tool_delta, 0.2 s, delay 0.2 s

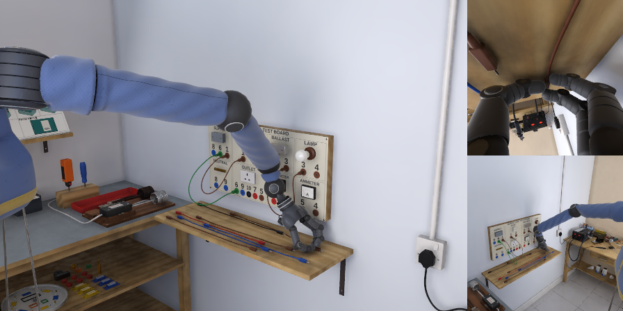R 286 747 1628, 55 80 -25, 69 -26 68, 0, tips 0 -11 158, 15 16 159, -15 5 158. Base. Camera 1577, 0 24 97, 100 1 0

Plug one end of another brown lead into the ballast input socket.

R500499499500500499500t500511493i500487495m500493495 B500500500
